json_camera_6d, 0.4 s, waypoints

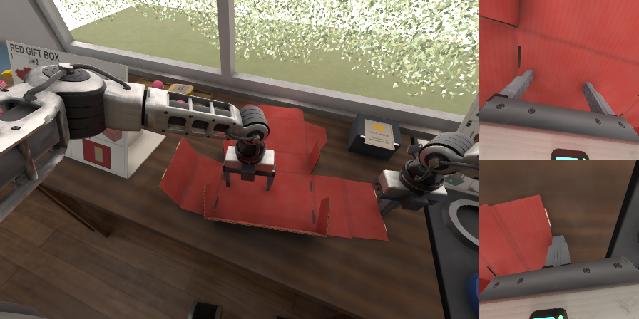R 366 123 536, 0 64 77, 99 12 -11, 0. L 24 66 583, 0 64 77, 99 9 -8, 99. Base. Head 8 50. Camera 501, 0 -65 -76
{"right": {"position": [0.366, 0.123, 0.536], "rotation": [0.162, -0.755, 0.635, 0.987, 0.121, -0.108], "gripper": 0.000}, "left": {"position": [0.024, 0.066, 0.583], "rotation": [0.123, -0.762, 0.636, 0.992, 0.094, -0.080], "gripper": 0.099}, "base": [0.000, 0.000, 0.000], "head": [0.145, 0.864]}

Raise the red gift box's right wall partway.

{"right": {"position": [0.357, 0.105, 0.517], "rotation": [0.159, -0.749, 0.643, 0.981, 0.195, -0.015], "gripper": 0.005}, "left": {"position": [0.024, 0.078, 0.592], "rotation": [0.121, -0.759, 0.640, 0.993, 0.092, -0.078], "gripper": 0.099}, "base": [-0.001, 0.000, 0.000], "head": [0.146, 0.864]}
